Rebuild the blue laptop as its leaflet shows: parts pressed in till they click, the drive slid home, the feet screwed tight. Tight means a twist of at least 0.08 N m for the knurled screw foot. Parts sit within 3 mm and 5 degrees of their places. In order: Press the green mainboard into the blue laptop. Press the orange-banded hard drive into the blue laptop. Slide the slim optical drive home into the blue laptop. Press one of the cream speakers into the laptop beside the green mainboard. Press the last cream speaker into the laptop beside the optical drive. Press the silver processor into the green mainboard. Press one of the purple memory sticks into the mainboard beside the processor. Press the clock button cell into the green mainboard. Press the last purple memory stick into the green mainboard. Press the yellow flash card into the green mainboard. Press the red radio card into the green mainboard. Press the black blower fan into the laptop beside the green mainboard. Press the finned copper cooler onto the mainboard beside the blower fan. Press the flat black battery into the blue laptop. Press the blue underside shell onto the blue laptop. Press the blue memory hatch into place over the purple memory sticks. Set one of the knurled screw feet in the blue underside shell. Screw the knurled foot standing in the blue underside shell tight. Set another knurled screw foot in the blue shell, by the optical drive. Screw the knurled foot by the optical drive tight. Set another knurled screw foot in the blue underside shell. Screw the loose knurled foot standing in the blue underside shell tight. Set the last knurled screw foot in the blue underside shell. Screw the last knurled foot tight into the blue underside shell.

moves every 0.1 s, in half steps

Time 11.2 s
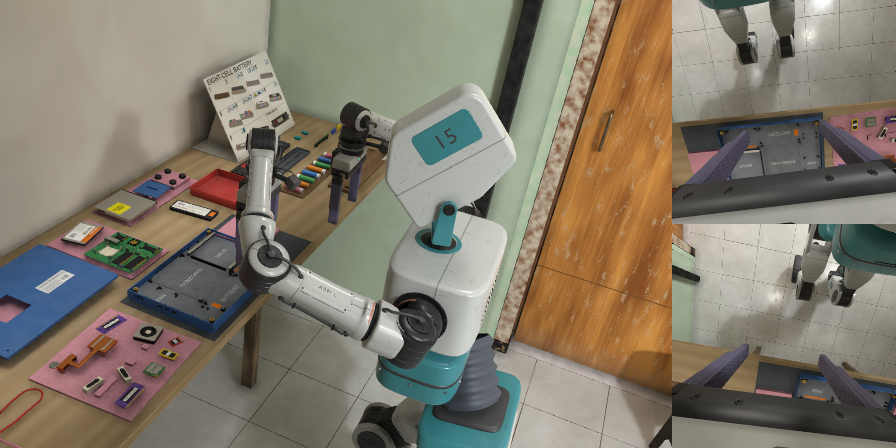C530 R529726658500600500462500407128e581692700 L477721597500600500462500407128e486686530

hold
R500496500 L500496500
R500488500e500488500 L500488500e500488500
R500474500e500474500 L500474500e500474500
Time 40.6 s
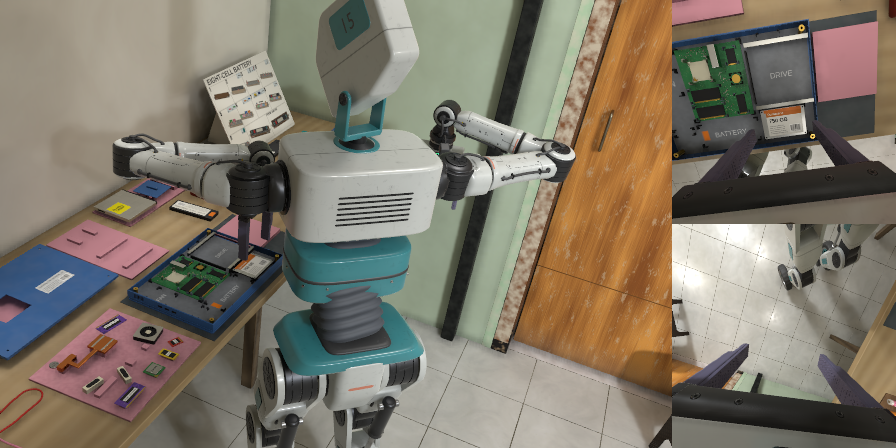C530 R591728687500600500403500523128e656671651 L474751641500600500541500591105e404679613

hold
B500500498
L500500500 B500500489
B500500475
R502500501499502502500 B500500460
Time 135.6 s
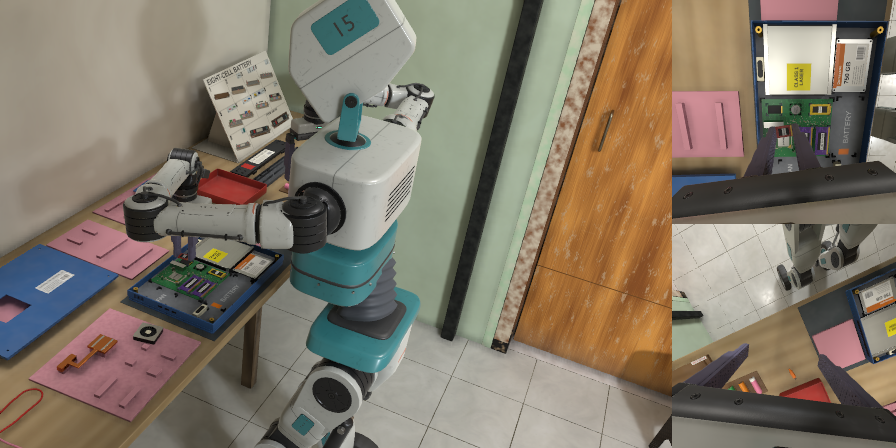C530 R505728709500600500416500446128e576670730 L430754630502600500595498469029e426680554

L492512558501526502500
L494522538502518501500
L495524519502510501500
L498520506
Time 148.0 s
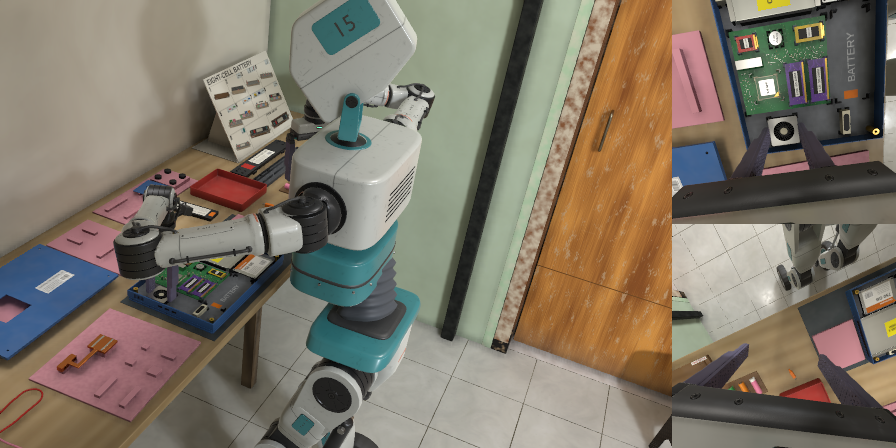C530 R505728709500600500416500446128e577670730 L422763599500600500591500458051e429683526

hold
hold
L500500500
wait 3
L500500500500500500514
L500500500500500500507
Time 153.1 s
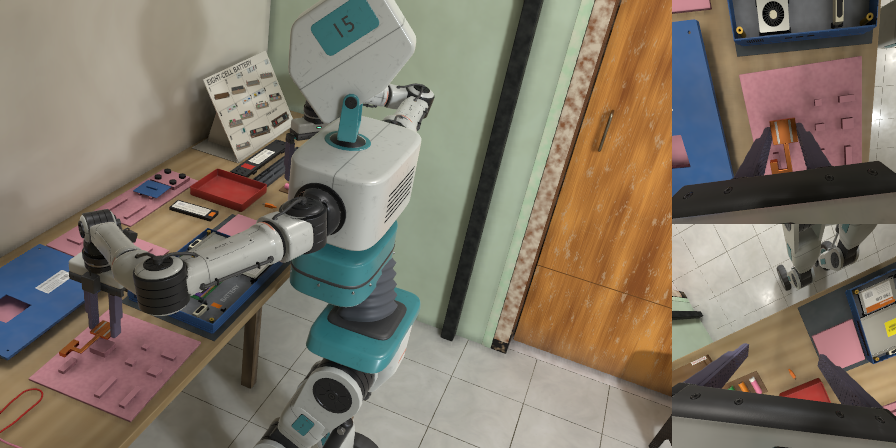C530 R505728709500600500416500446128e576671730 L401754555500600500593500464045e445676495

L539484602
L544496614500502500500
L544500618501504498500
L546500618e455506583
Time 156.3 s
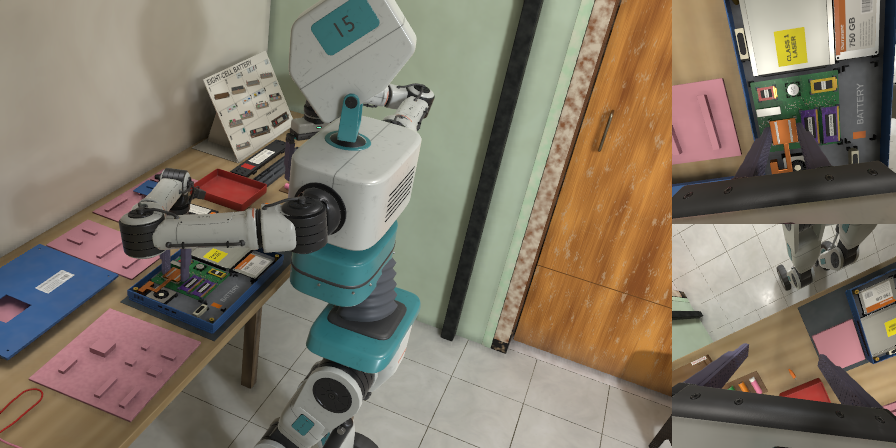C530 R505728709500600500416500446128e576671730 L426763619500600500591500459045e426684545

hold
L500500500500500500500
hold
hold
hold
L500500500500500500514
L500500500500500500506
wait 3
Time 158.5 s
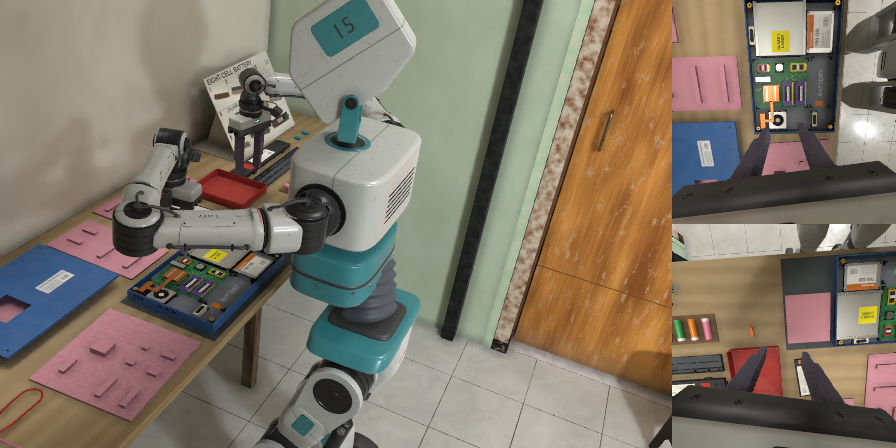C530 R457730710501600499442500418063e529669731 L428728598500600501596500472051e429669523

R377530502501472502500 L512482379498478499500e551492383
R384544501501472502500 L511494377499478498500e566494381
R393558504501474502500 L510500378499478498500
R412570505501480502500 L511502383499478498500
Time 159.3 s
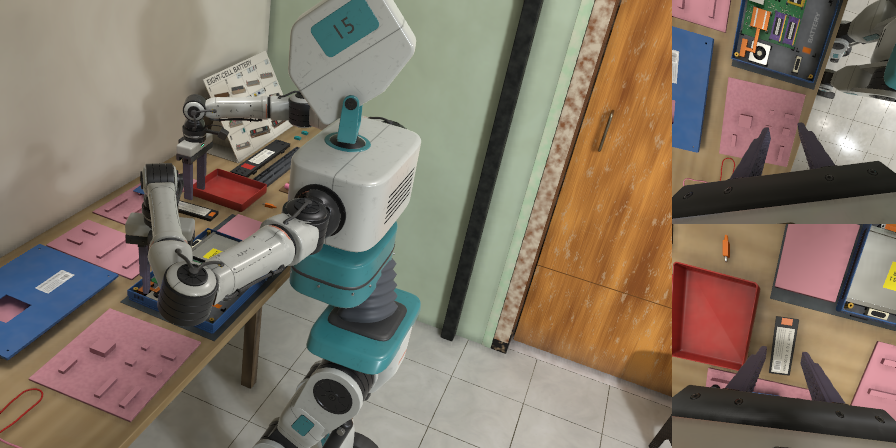C530 R423754710501600499468500405063e497680711 L432725551500600501600500501051e460671482

R497538503 L503512466498494499500
R499524502 L502516486
L501512496
L498504499500500500500
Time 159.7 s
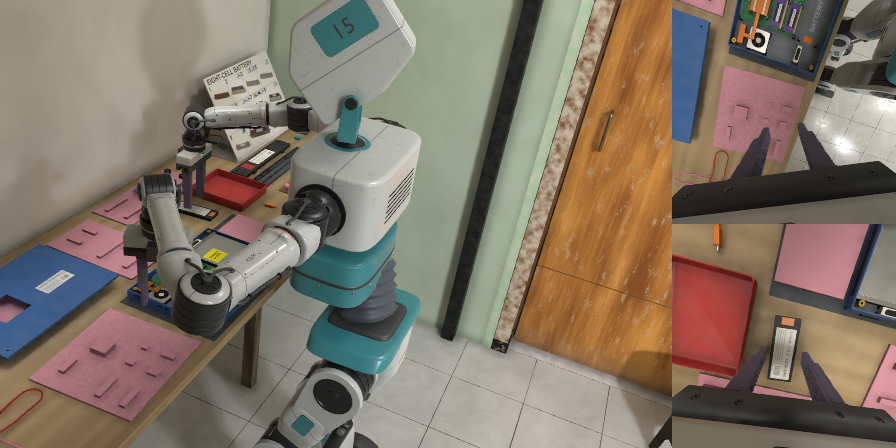C530 R422761710501600499468499405063e496683711 L433728547501600501600499504051e464672479

hold
hold
hold
R499508502
R497518503502500499500
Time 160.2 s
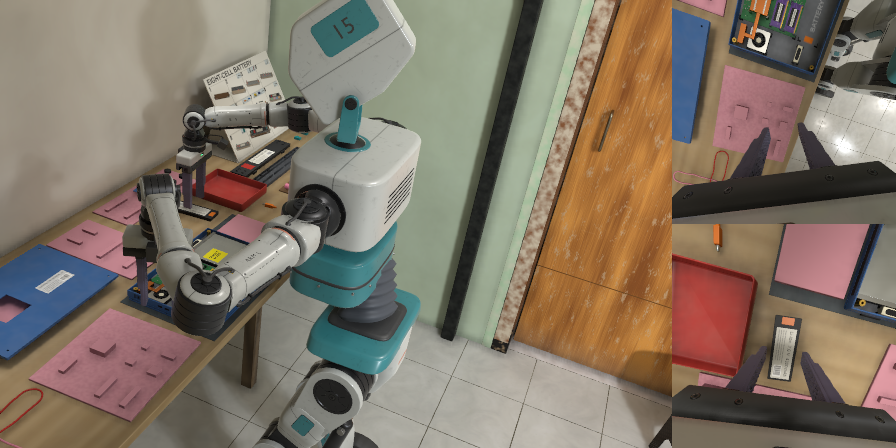C530 R422761711500600499468500405063e496683711 L433728547501600501600499504051e464672479

R498520501
R498516499500500500500 L500500500
R502516501
R502520501
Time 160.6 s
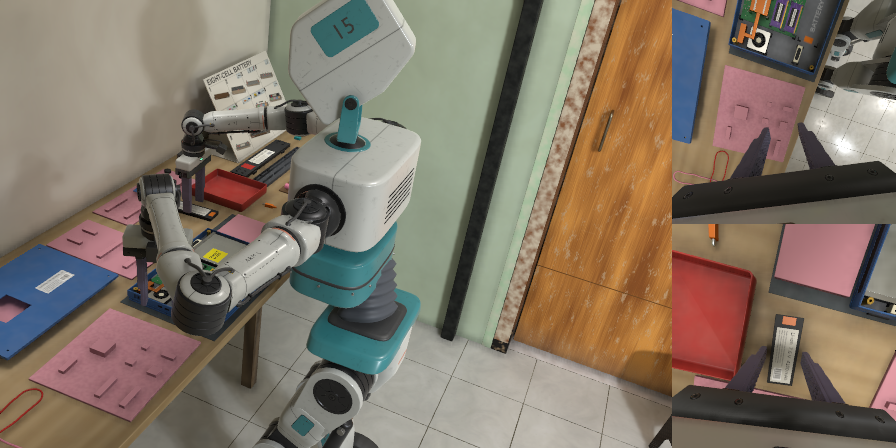C530 R422765711501600500468500405063e495685709 L433728547501600501600499504051e464672479

R500518500
R500512500
R500508500
R500506500500500500477
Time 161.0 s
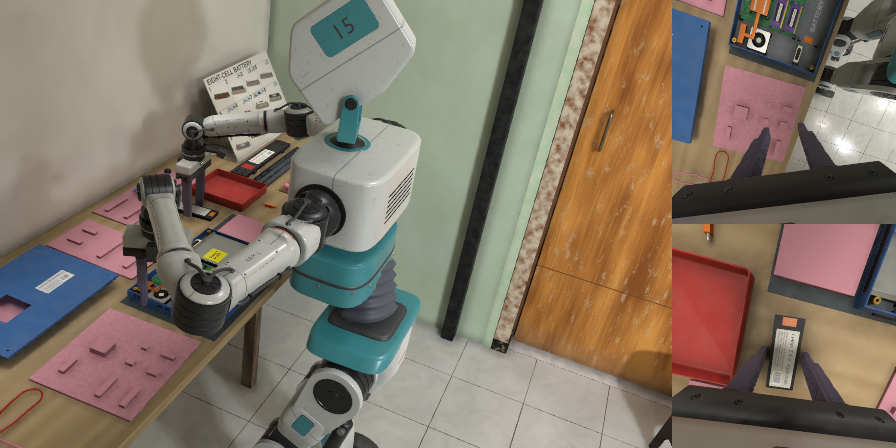C530 R422768711501600500468500405063e495686709 L433728547501600501600499504051e464672479

hold
R500500500
hold
hold
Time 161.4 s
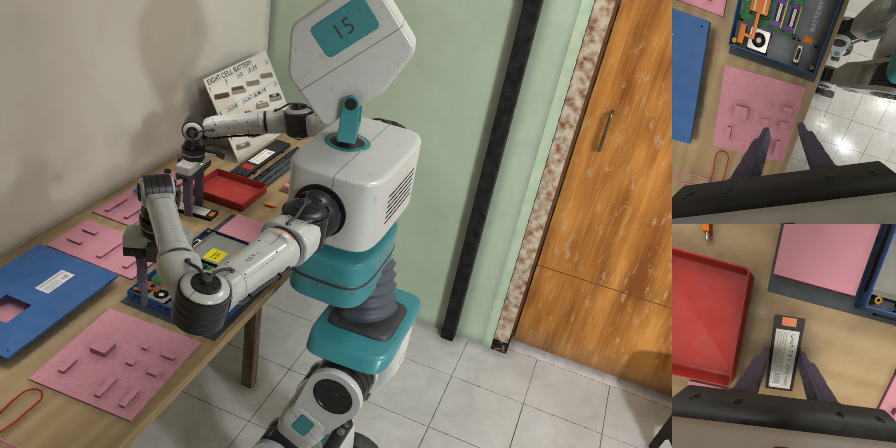C530 R422768711501600500468500405052e495686709 L433728547501600501600499504051e464672479

hold
R500496500
R500482500
R500464500
R502442494500504500500
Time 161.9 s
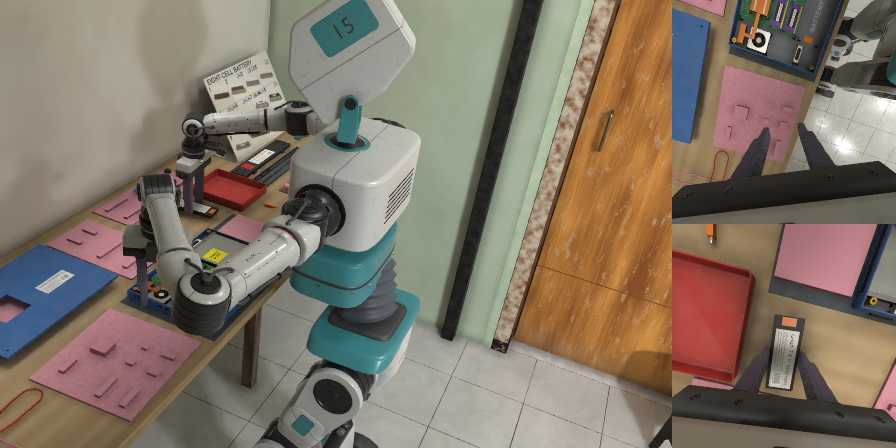C530 R422765711501600500468500405052e496684710 L433728547501600501600499504051e464672479

R507430483500508500500
R521444448500524500500
R535468410500542500500
R545486390500552500500
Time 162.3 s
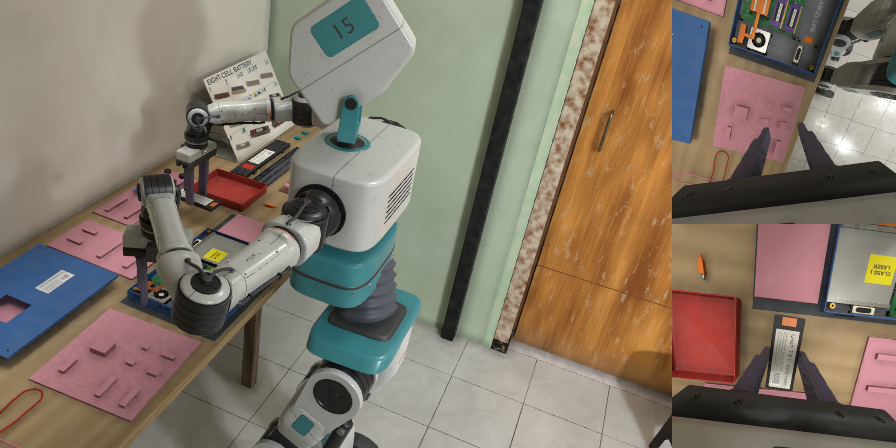C530 R426753700500600501451501413052e499679714 L433728547501600501600499504051e464672479

R548496385498556499500
R548500385496556499500
R547500382496556499500
R547500382499556498500
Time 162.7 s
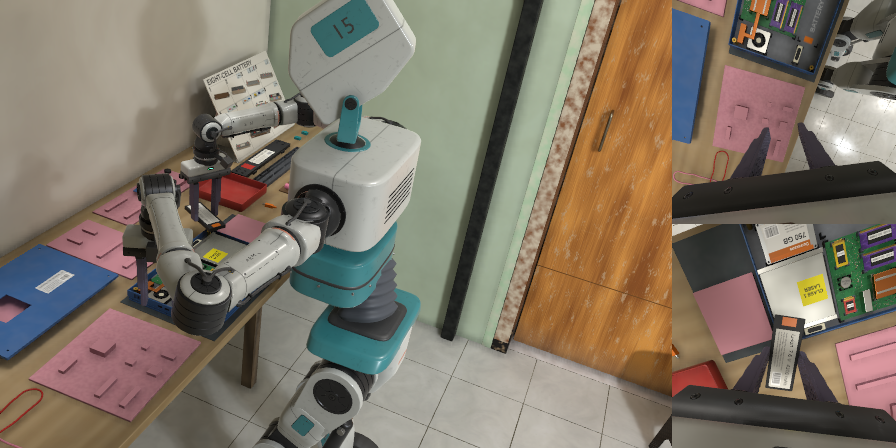C530 R436753675499600500420500441052e500680715 L433728547501600501600499504051e464672479

R549500383499556498500
R549500383498556499500
R546500384498556499500
R546500384500556500500
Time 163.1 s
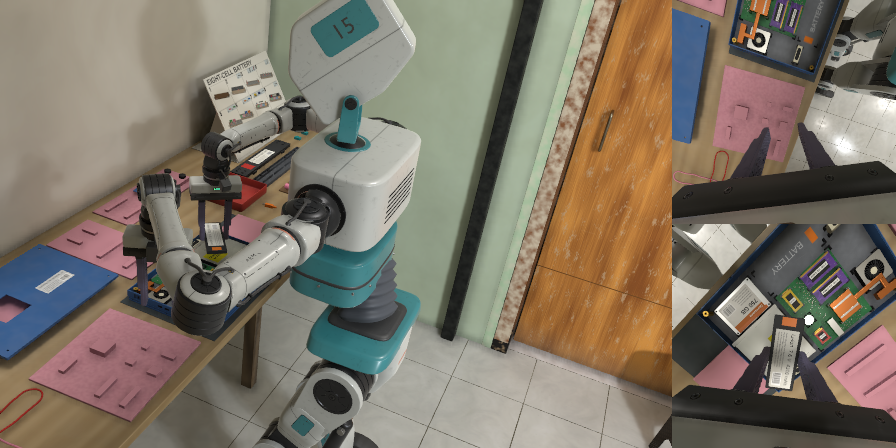C530 R447753649500600500402500479052e493682708 L433728547501600501600499504051e464672479

R546500384500554500500
R545500388498554499500
R543500396498552499500
R537502409500546500500
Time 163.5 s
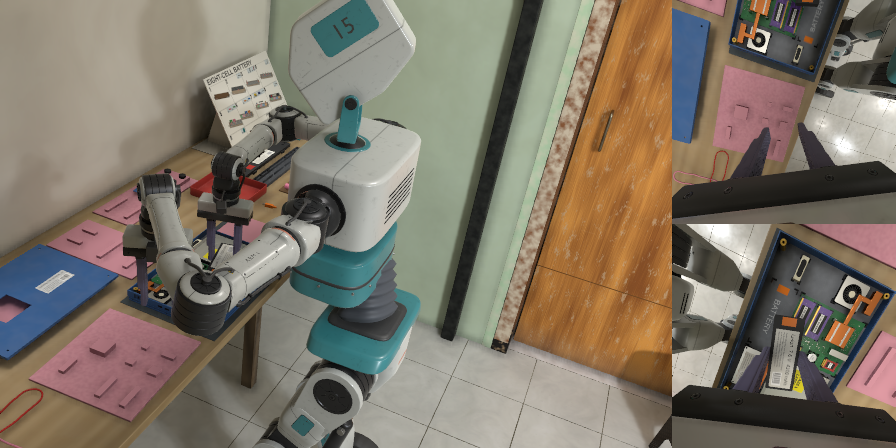C530 R456753625500600500402500519052e484684694 L433728547501600501600499504051e464672479

R532506422500538500500
R525518440498528499500
R515528461498518501500
R507528481
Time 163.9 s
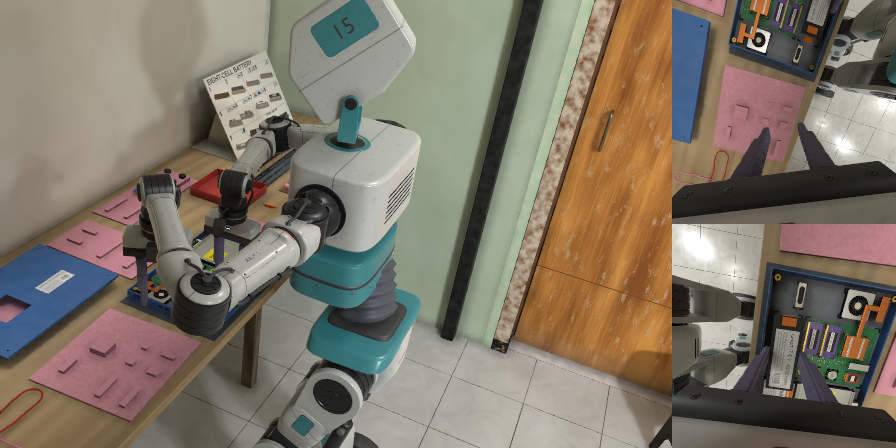C530 R462757611500600500409500540052e480688684 L433728547501600501600499504051e464672479

R501520496500502500500
R500510500
hold
hold
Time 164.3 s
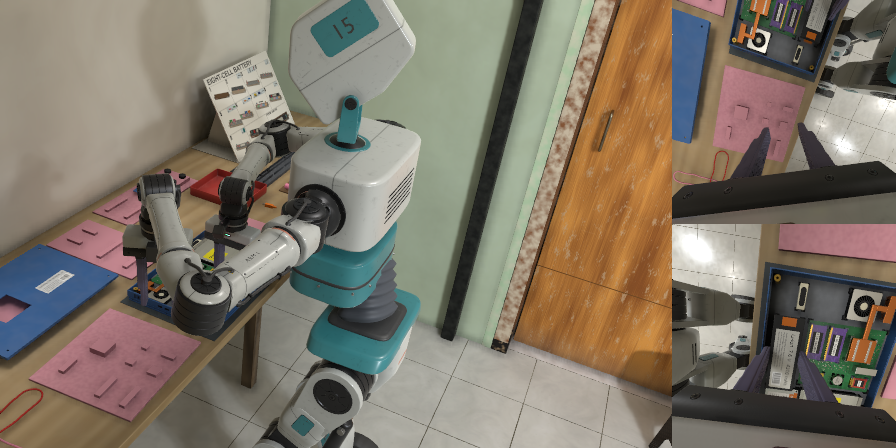C530 R462760610500600500409500541052e480690683 L433728547501600501600499504051e464672479

hold
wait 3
R499504502500502500500
R497510503
R497514503
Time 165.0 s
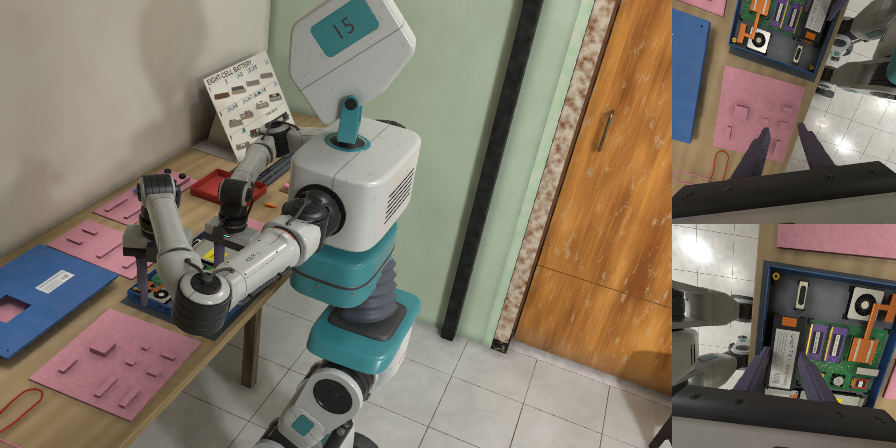C530 R462761611500600500409500542052e481690683 L433728547501600501600499504051e464672479

R499514502
R500512500
R500510500
R500508500
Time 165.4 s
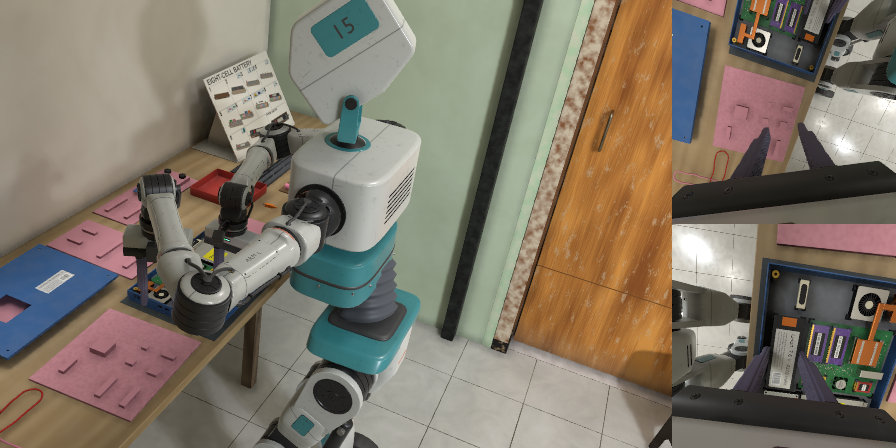C530 R462763611500600499409500542052e481692684 L433728547501600501600499504051e464672479

R500508500
R500508500
R500504500
hold
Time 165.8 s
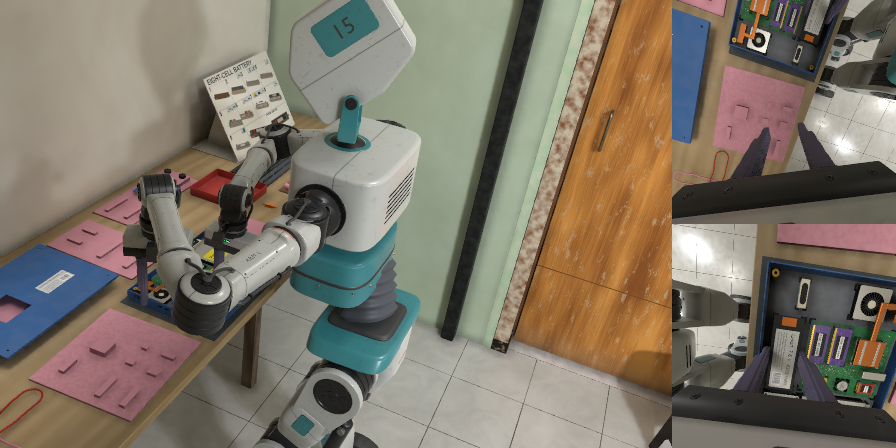C530 R462765611500600500409500542052e481692684 L433728547501600501600499504051e464672479

hold
hold
R500500500500500500500
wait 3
R500500500500500500514
R500500500500500500506
hold
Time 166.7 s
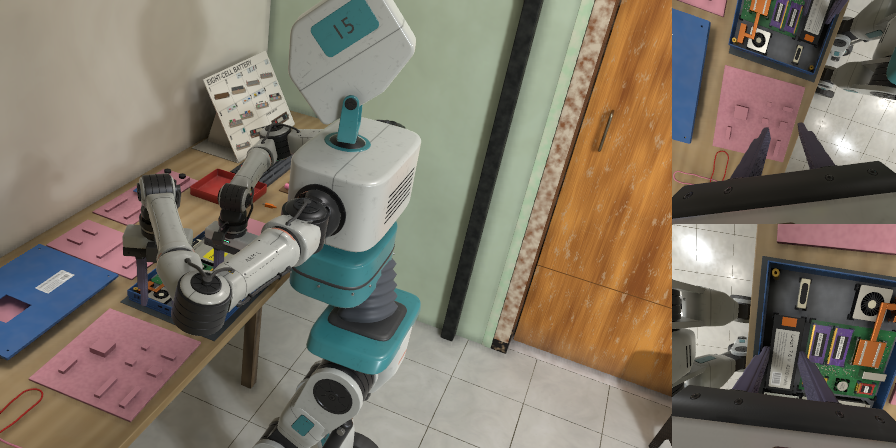C530 R462765611500600499409500542058e481692684 L433728547501600501600499504051e464672479

hold
hold
R498488501 L489500503500502500500
R498472501 L473500507500504500540
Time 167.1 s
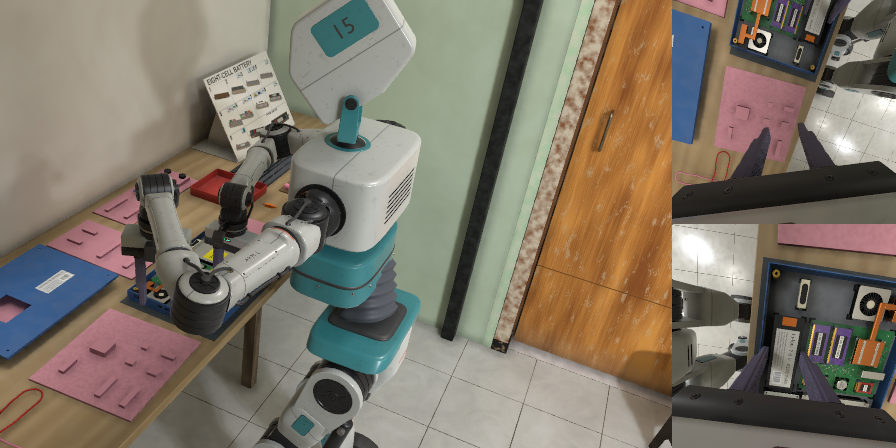C530 R462763611500600499409500542058e481692684 L431728547501600501600499503051e464672479

R499446502502502501500 L455500515500508500540
R503426505 L437500518500512500540
R511408522500506500500 L419500523500516500540
R518398542500512500500 L403502529499518502523
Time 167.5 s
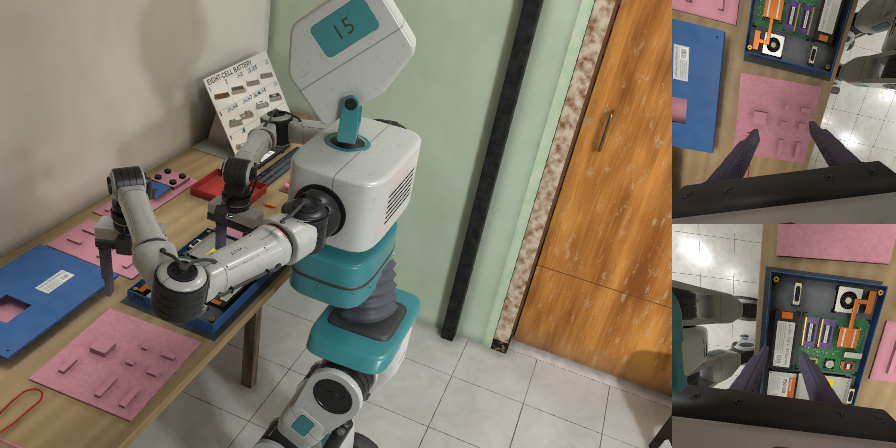C530 R463745614499600500411499545058e480684686 L416728552502600501600498493091e454671486

R528406566501520498500 L392502533499520502500
R539422585501526498500 L387504533499520502500
R545440601501530498500e557448594 L387510533501520502500
R547456608501534498500 L388516531501520504500
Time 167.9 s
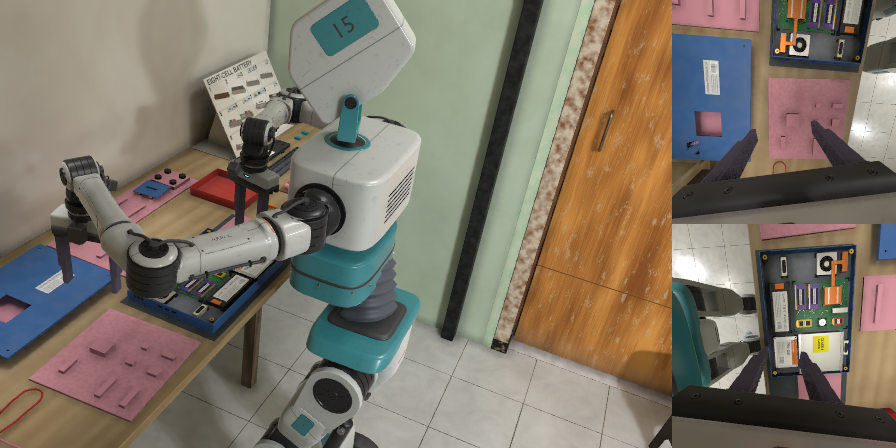C530 R471729634499600500422499562058e489673703 L391730559502600501597498478099e440672500

R552470614501536498500 L388526531499520504500
R553482616501536498500 L392538531499520502500
R553492618501536498500e618494584 L403550527499518504500
R553498618501536496500e631498575 L415560522499516504500e470514581
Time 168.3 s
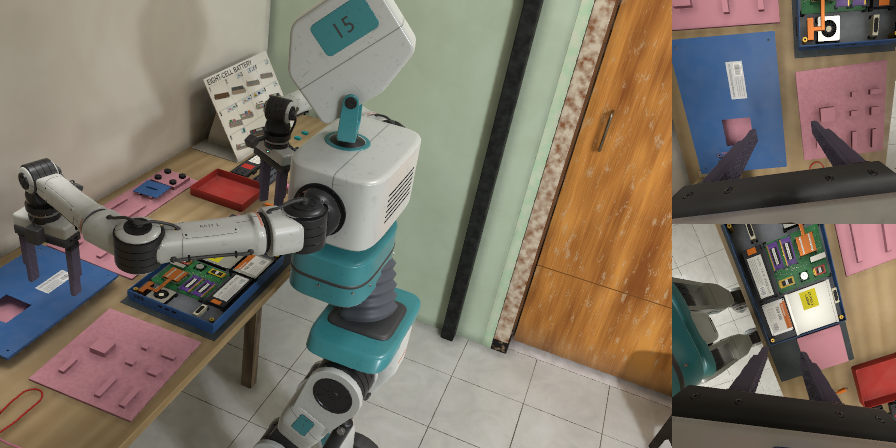C530 R483726659499600499441500581058e512671724 L370739565502600500593498464099e430674519

R553500618501536496500e641500561 L436566516501512504500
R552500620502536499500e649504547 L455566513501508504500
R553500618502536499500 L476562506
R553502616501536498500 L489552503
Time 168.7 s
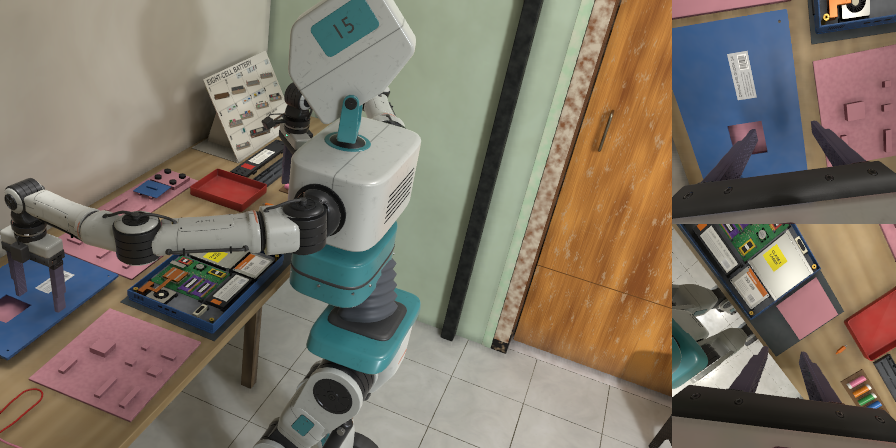C530 R494725684499600500465500594058e545671734 L362753568502600500591499459099e427679532

R550502607501532498500 L494540500
R544500597502528499500 L498528499
R536502582502526499500 L498514499
R529502568502522499500
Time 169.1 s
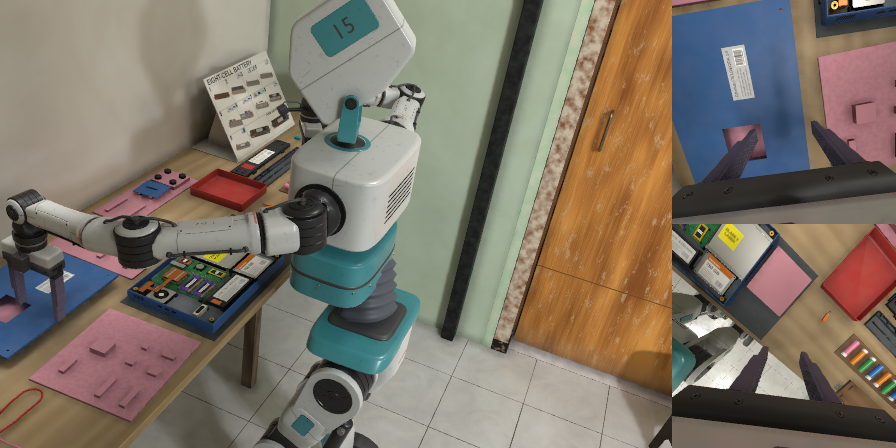C530 R503726704500600500486500599058e570672732 L361758568501600500591499459099e427681533

R518508546502514499500 L500500500
R510516524 L500500500500502500500
R504514509500502500500
R501506502
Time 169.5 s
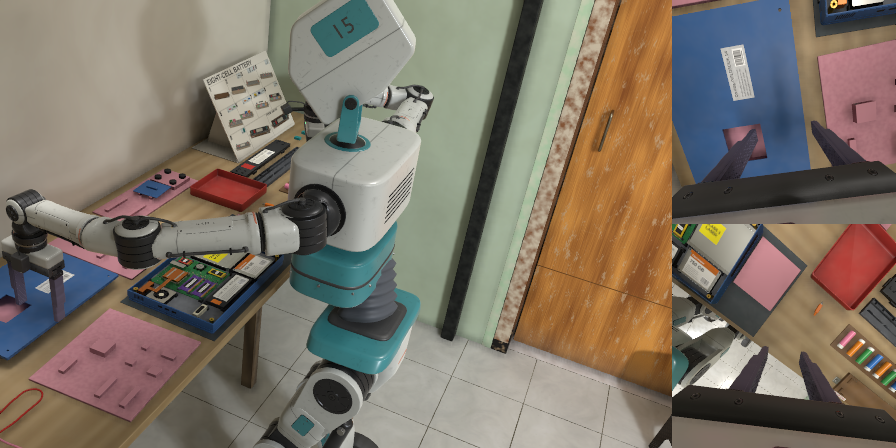C530 R505728709500600500490500600058e576672731 L361758568501600500591499459099e427681533

hold
hold
L500506500499498502500
L498512501
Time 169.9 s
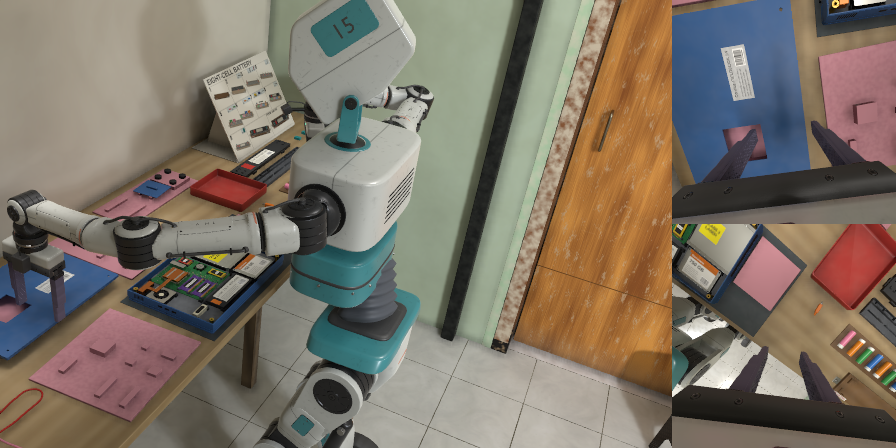C530 R505728709500600500490500600058e576672731 L361758568500600500591500459099e427682532

R500500500 L498518499
L500520500
L500518500
L500512500
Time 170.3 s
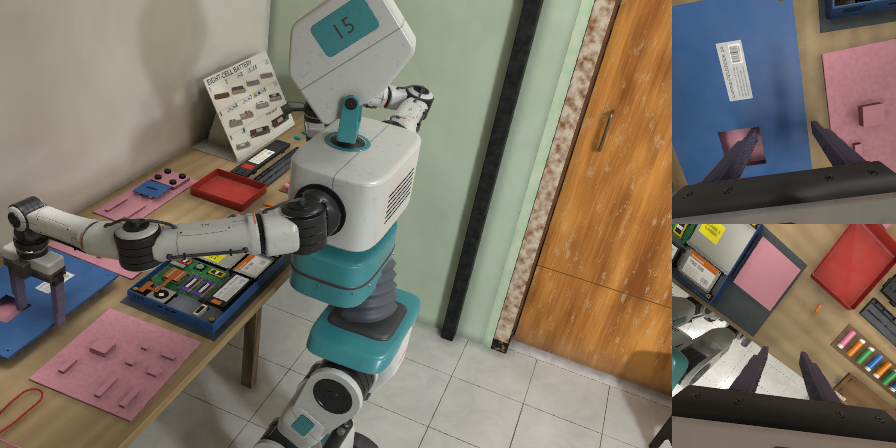C530 R505728709500600500490500600058e576672731 L361762568500600500591500459099e427683533

L500508500
hold
L500502500
L500502500500498500474
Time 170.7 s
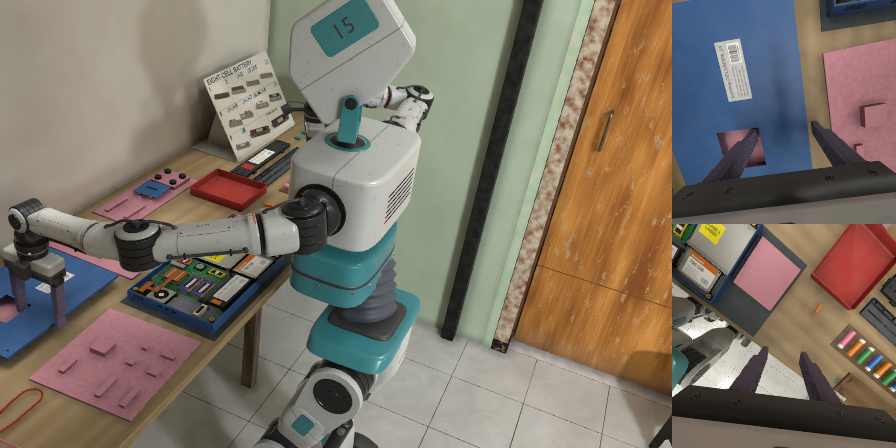C530 R505728709500600500490500600058e576672731 L361763568500600500591500460099e427684533

hold
hold
hold
L500496500
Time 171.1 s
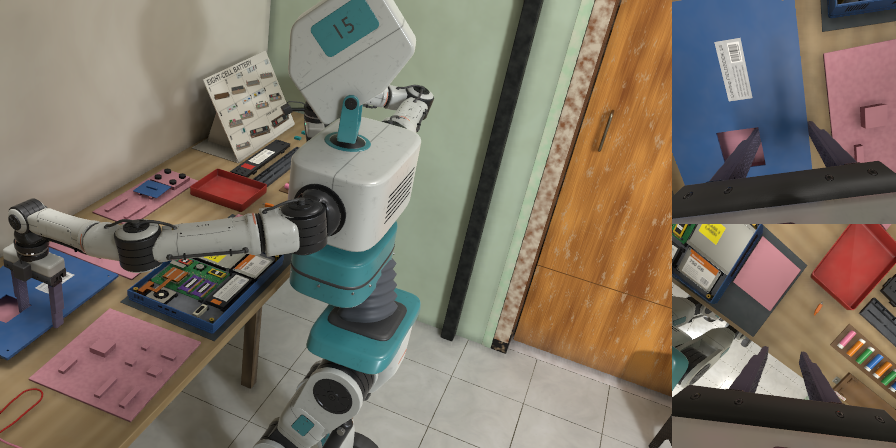C530 R505728709500600500490500600058e576672731 L361763568500600500592500460085e427684534

L500484500
L502468501
L520456510
L544454520
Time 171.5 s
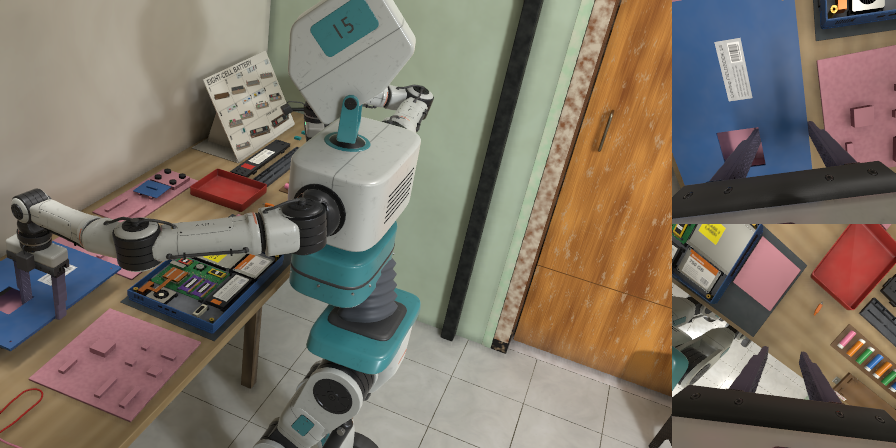C530 R505728709500600500490500600058e576672731 L364756569500600500592500460085e427681531

L569470529
L588488534502502499500
L595498538
L595498538
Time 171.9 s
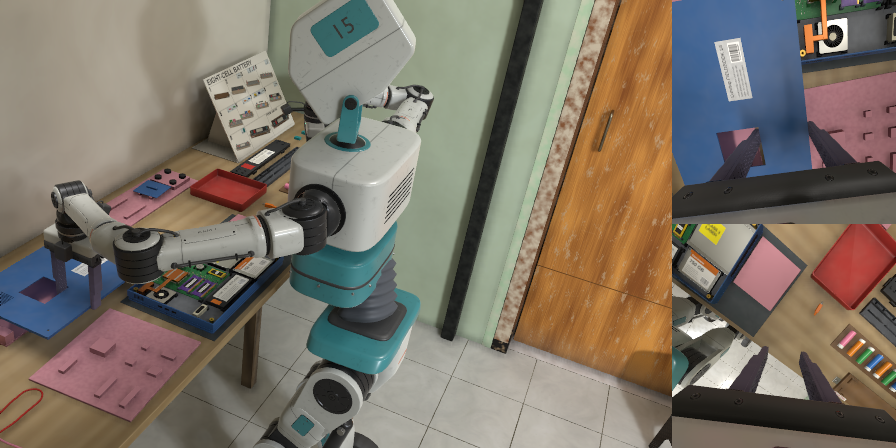C530 R505728709500600500490500600058e576672731 L383754577499600500591501460085e430680519

L597498539
L597500541
L597500541
L597500539501502498500
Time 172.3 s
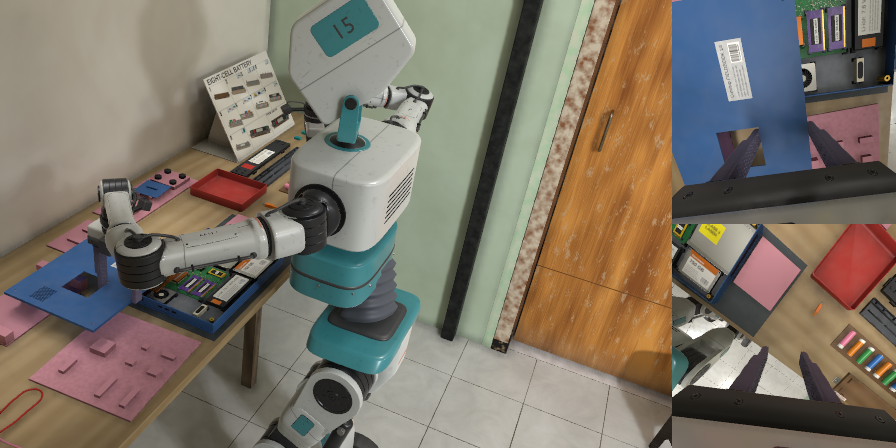C530 R505728709500600500490500600058e576672731 L404754585499600500591500460085e432680516

L595500538
L595500538
L597500541
L595500540502502499500e491504525
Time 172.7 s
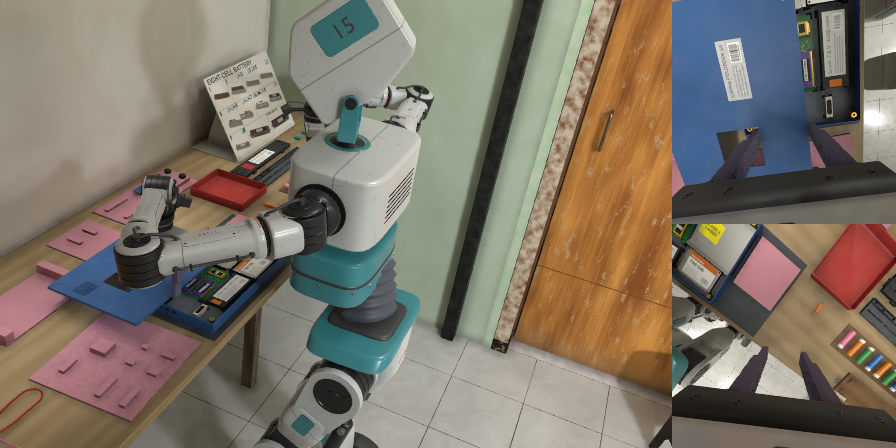C530 R505728709500600500490500600058e576672731 L425754593500600500591500459085e431682518

L595500538e489502532
L595498538e487504540
L595498540
L591498539
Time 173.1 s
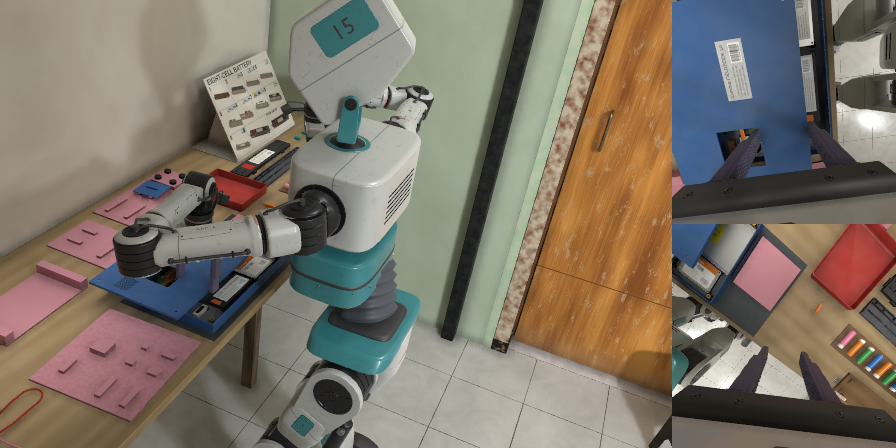C530 R505728709500600500490500600058e576672731 L446754602500600500591500459085e428683527

L584500533501502498500
L575504529
L560510525
L543518518
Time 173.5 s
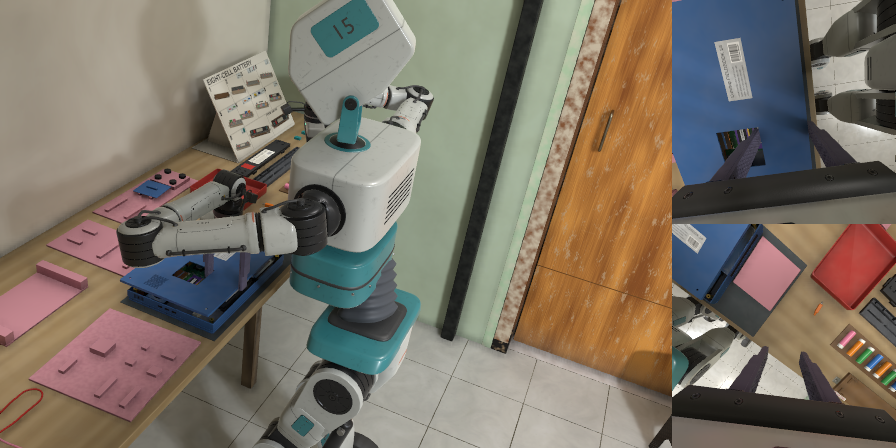C530 R505728709500600500490500600058e576672731 L461755608501600500591499458085e426686540

L522522510
L506520502
L500510500
L500502500502500501500
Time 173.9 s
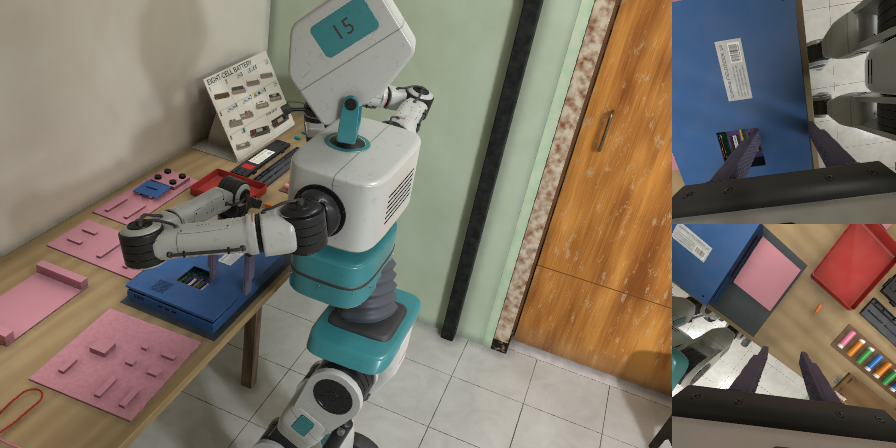C530 R505728709500600500490500600058e576672731 L462759608501600500591499458085e427689542

hold
L498498501502500501500
hold
L500498500
hold
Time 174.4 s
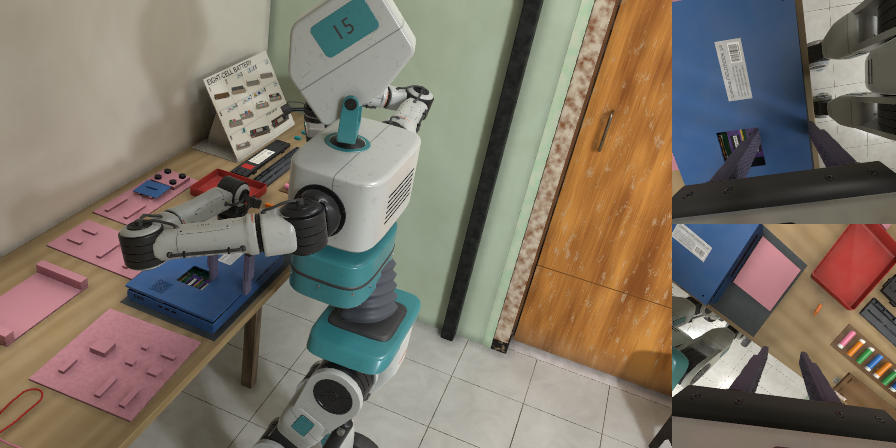C530 R505728709500600500490500600058e576672731 L462759608501600500591499458085e427689542

hold
hold
L499504502501498502500
L499508502501498504500
L500508500
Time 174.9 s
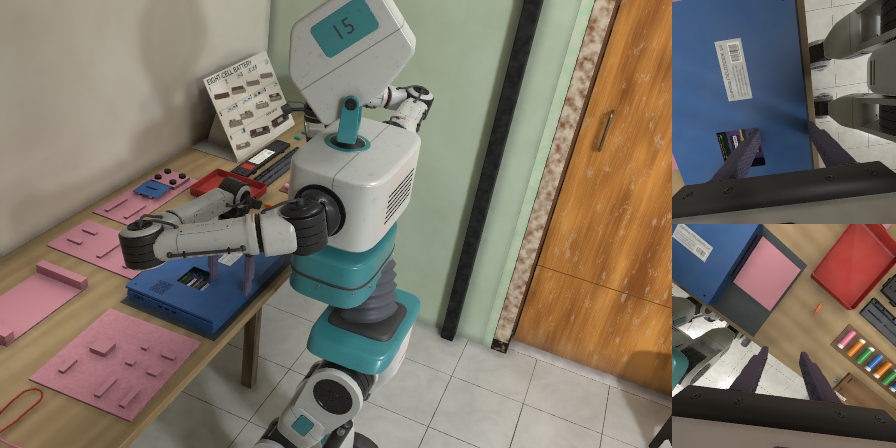C530 R505728709500600500490500600058e576672731 L462760609500600500591500459085e427689542

L500506500
L500508500
L500508500
L500506500
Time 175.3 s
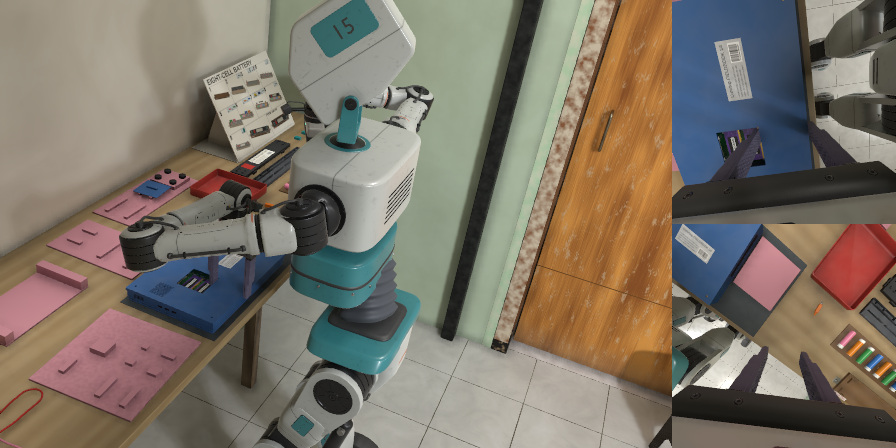C530 R505728709500600500490500600058e576672731 L462762608500600500591500459085e427690542

L498506501
L500506500
L500504500
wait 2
L500498500
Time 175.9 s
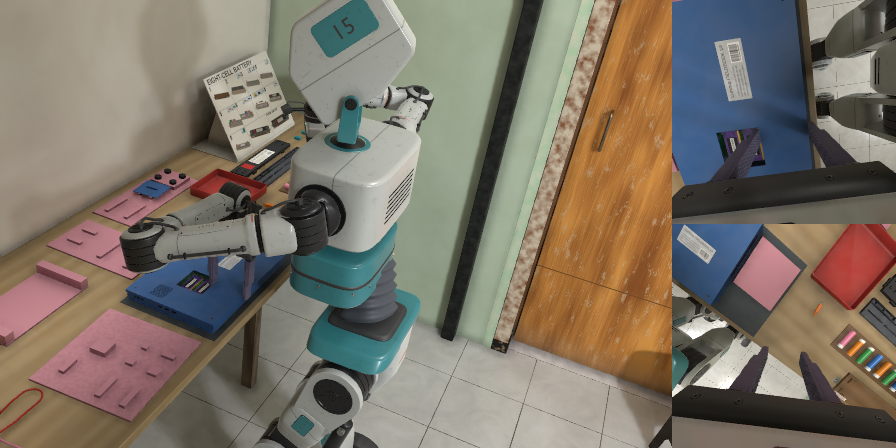C530 R505728709500600500490500600058e576672731 L462763608500600500591500459085e427691542

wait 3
L500500500500500500514
L500500500500500500509
hold
hold
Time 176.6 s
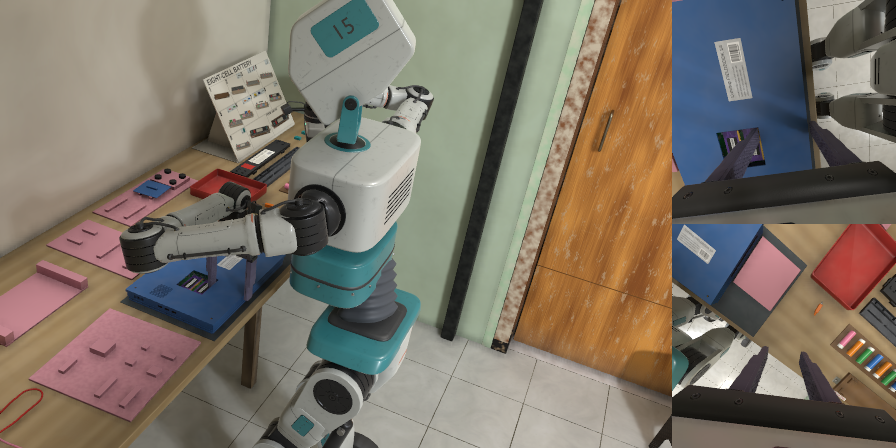C530 R505728709500600500490500600058e576672731 L462763608500600500591500459100e427691542

hold
hold
hold
L500490500
L500474500
